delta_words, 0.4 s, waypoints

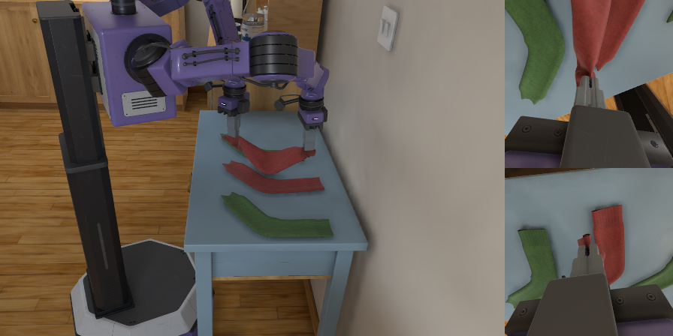R 189 583 1091, 6 100 1, 15 0 -99, 4. L -35 585 1163, 0 100 1, -59 0 -81, 2. Base. Camera 1440, 2 52 85, 100 -4 0

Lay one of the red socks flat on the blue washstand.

R right 4 down 33 near 68 tipnear 1 tipleft 1 open 2 L right 4 down 32 near 70 cw 2 close 2 B500500501
